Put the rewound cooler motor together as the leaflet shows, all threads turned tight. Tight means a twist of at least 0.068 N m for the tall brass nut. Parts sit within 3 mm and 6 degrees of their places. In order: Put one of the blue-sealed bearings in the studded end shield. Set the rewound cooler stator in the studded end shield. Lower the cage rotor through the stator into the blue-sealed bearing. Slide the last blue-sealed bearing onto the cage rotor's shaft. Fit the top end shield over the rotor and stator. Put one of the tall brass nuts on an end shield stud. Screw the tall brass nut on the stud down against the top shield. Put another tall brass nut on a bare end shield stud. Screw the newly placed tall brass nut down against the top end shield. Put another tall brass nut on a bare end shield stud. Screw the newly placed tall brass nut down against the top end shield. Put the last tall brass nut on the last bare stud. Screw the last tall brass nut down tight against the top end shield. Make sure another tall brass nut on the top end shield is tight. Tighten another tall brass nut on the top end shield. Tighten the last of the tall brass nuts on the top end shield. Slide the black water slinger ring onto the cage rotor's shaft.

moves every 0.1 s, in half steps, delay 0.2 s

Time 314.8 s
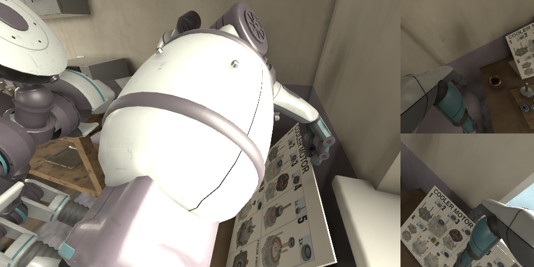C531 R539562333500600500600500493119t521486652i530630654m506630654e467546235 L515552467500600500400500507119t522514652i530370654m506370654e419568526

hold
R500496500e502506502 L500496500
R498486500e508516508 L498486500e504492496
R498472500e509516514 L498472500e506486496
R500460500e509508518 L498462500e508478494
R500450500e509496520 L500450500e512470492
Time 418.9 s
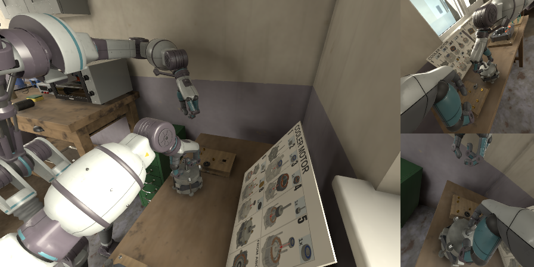C531 R481615380501600501566499575020t525530633i526586635m508554589e399583269 L482585435499600500445500583009t524463633i526421635m508446593e406525551

R517462467509492495500m500500501 L515560447502494500500
R528470441515484494500 L519570435502494502500
R535474422521476491500 L520576428502494502500
R542478411525474490500 L521580424502492500500
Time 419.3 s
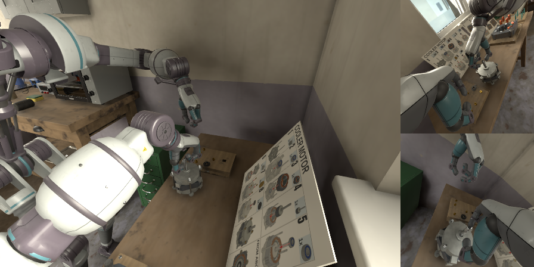C531 R482608378502600503565496576020t524531633i525586635m508555592e399580266 L484592429499600501443499582008t524463633i526421635m508446593e411542546

R545480408527474490500 L520580430502492500500
R545478408527474490500 L514576445502494500500
R545476410525474488500 L511570464502496498500
R545476410525472488500 L506558483
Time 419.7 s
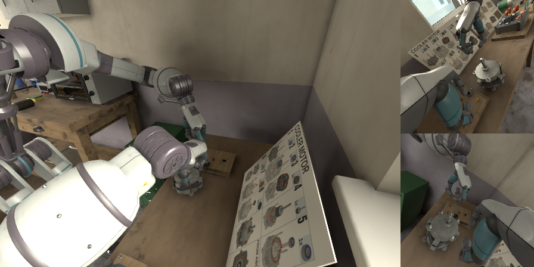C531 R491602361507598521549479584019t524531633i525586635m508554593e391576257 L489609413497600502439497579008t524463633i526421635m508446593e418565532

R544478413525472488500 L501542494
R544480413523474491500 L500522500
R542482417521476491500
R538482430519478491500 L500502500
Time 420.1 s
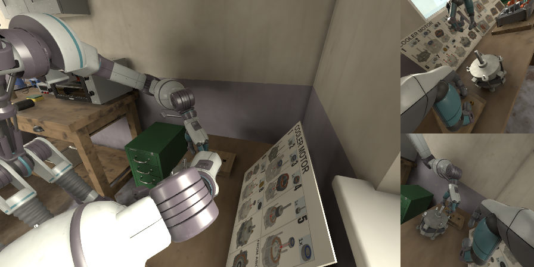C531 R500597343509591540530460586019t524531633i525586635m508554593e390577256 L490621408498600502437497578008t524462633i526421635m508446593e419574526

R530488443515482494500
R522492460510486497500
R514494472506490497500
R506496487
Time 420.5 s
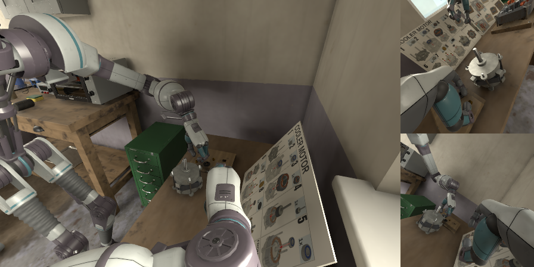C531 R508593328508584554514445583019t524531633i525586635m508554593e396577261 L490622408498600502437497578008t524462633i526421635m508446593e418574526

Re504492497
hold
R500500500
hold
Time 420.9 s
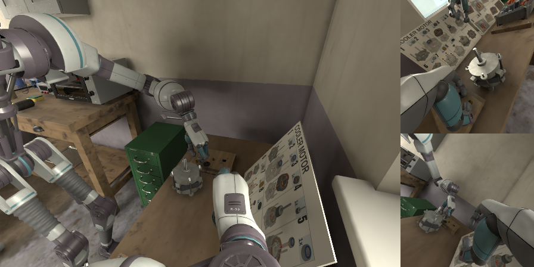C531 R510592325507582557509443582019t524531633i525586635m508554593e399576263 L490622408498600502437497578008t524462633i526421635m508446593e418574526

L500504500
L500508500
L500512500
L500512498
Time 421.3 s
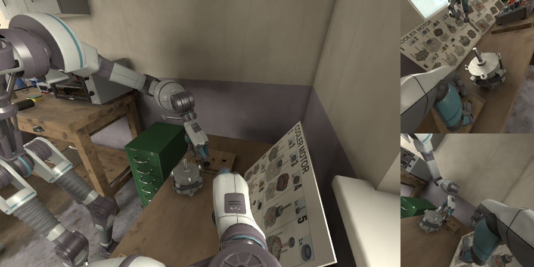C531 R510592325507582556510443582019t524531633i525586635m508554593e399575262 L490623408498600502437497578008t524462633i526421635m508446593e418574526

L500512498
L500512500
L500512500
L500508500
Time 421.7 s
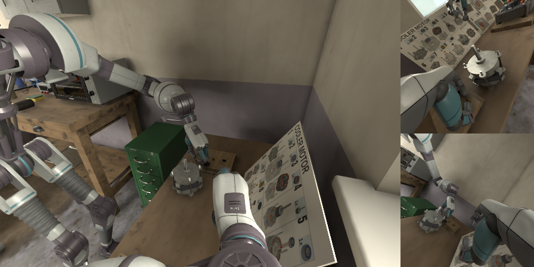C531 R510592325507582556510443582019t524531633i525586635m508554593e399575262 L490625408498600502437497578008t524462633i526421635m508446593e418575526

L500504500
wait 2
L500500502
Lt500499500i500501500
Lt500495500i500504500
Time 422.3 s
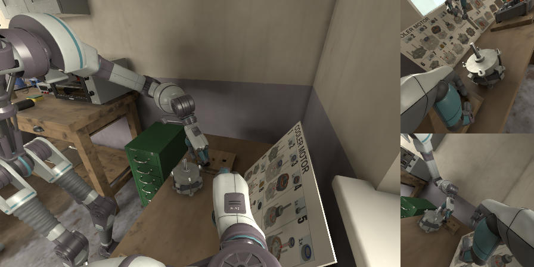C531 R510592325507582556510443582019t524531633i525586635m508554593e399575262 L490627408498600502437497578008t524462633i526421635m508446593e417576526

hold
Li500504500
Lt500498500i501504500
Lt500498500i501504500
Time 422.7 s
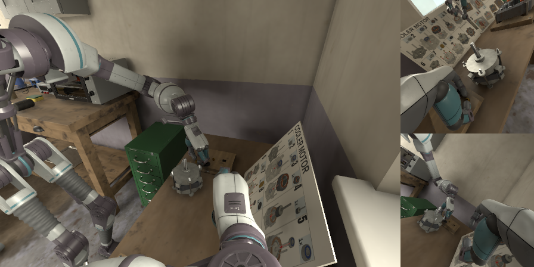C531 R510592325507582556510443582019t524531633i525586635m508554593e399575262 L490627408498600502437497578003t524459633i527424635m508446593e417576526

Lt500497500i501504500
Lt500496500i500504500
Lt500496500i500504500
Lt500501500i499500500
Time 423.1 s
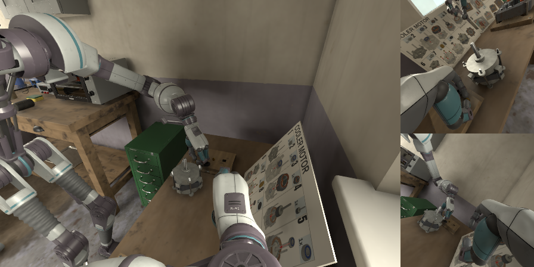C531 R510592325507582556510443582019t524531633i525586635m508554593e399575262 L490627408498600502437497578000t524456633i528429635m508446593e417576526

Lt500499499i500502499m500500498
Lt501498498i501503498m500500496
Lt501496498
Li501504498m500500496
